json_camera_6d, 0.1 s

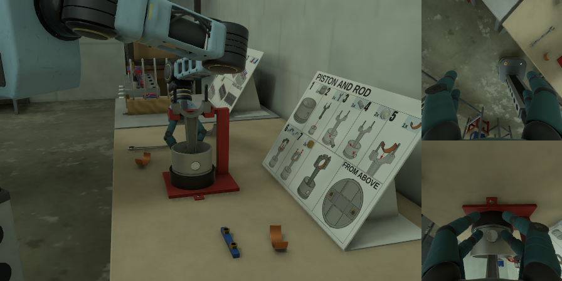R -66 23 1008, 11 97 -20, 98 -7 21, 36, tips 19 -27 132, 19 25 131, -19 23 130, -19 -24 130. L -518 -401 1147, 0 95 32, 85 17 -50, 112, tips 19 66 131, 19 -66 131, -19 -66 131, -19 66 131. Base. Camera 416, 0 -95 -33
{"right": {"position": [-0.066, 0.023, 1.008], "rotation": [-0.189, 0.217, 0.958, 0.976, -0.070, 0.208], "gripper": 0.036, "thumb": [0.019, -0.027, 0.132], "index": [0.019, 0.025, 0.131], "middle": [-0.019, 0.023, 0.130], "ring": [-0.019, -0.024, 0.130]}, "left": {"position": [-0.518, -0.401, 1.147], "rotation": [0.532, -0.275, 0.801, 0.846, 0.172, -0.504], "gripper": 0.112, "thumb": [0.019, 0.066, 0.131], "index": [0.019, -0.066, 0.131], "middle": [-0.019, -0.066, 0.131], "ring": [-0.019, 0.066, 0.131]}, "base": [0.000, 0.000, 0.000]}

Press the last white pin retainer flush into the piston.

{"right": {"position": [-0.080, 0.024, 1.012], "rotation": [-0.180, 0.303, 0.936, 0.975, -0.074, 0.212], "gripper": 0.035, "thumb": [0.019, -0.026, 0.132], "index": [0.019, 0.026, 0.131], "middle": [-0.019, 0.025, 0.131], "ring": [-0.019, -0.025, 0.131]}, "left": {"position": [-0.518, -0.401, 1.147], "rotation": [0.532, -0.274, 0.801, 0.846, 0.173, -0.504], "gripper": 0.112, "thumb": [0.019, 0.066, 0.131], "index": [0.019, -0.066, 0.131], "middle": [-0.019, -0.066, 0.131], "ring": [-0.019, 0.066, 0.131]}, "base": [0.000, 0.000, 0.000]}
